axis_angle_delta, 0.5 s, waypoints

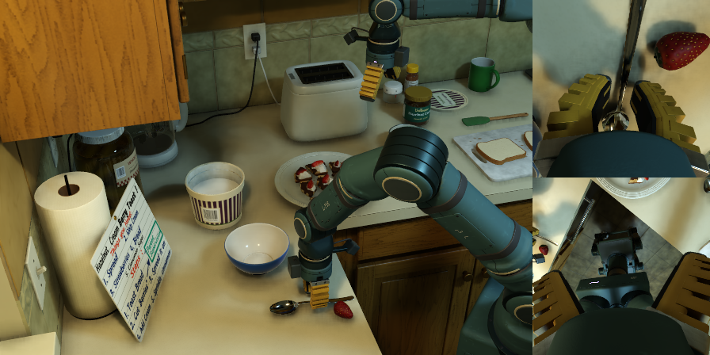R 510 -105 363, 0 0 -100, 0 -100 0, 87. L 480 240 32, 0 0 -100, -72 70 0, 24. Camera -34 1142 1040, 47 -68 -56, -84 -55 -4

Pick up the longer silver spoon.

right position: 0.0 0.0 0.0
left position: -0.2 0.1 -1.5; rotation: -0.95 0.02 -0.33 0.1; gripper: 2.2
